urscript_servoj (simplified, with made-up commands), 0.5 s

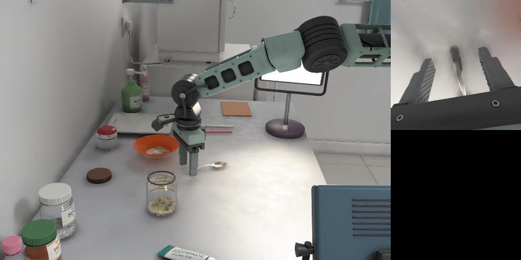R joints -67 81 -41 50 -133 -62 -41, 640 409 22, 0 -1 -100, 96 -29 0, 59. Torso joints 694. Camera -147 1080 586, 69 -61 -40, -65 -76 2
servoj([-1.1709, 1.4205, -0.7212, 0.8696, -2.3182, -1.0878, -0.7125])
rq_move(119)
set_torso([0.694])

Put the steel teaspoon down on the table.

servoj([-1.2961, 1.0566, -0.6564, 1.4493, -2.2220, -0.6826, -0.9918])
rq_move(0)
